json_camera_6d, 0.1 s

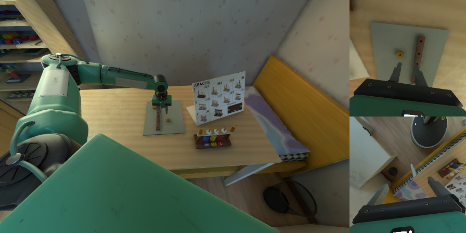R 518 106 165, 0 63 78, -89 -35 28, 110. L -74 -32 748, 0 63 77, -100 -2 1, 34. Base. Head 27 51. Camera 659, 0 -63 -78
{"right": {"position": [0.518, 0.106, 0.165], "rotation": [-0.452, 0.693, -0.562, -0.892, -0.352, 0.283], "gripper": 0.110}, "left": {"position": [-0.074, -0.032, 0.748], "rotation": [-0.021, 0.773, -0.634, -1.000, -0.019, 0.011], "gripper": 0.034}, "base": [0.000, 0.000, 0.000], "head": [0.470, 0.889]}

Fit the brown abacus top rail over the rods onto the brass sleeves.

{"right": {"position": [0.518, 0.106, 0.165], "rotation": [-0.452, 0.693, -0.561, -0.892, -0.351, 0.284], "gripper": 0.110}, "left": {"position": [-0.102, -0.027, 0.773], "rotation": [0.057, 0.777, -0.627, -0.998, 0.042, -0.039], "gripper": 0.034}, "base": [0.000, 0.000, 0.000], "head": [0.467, 0.888]}
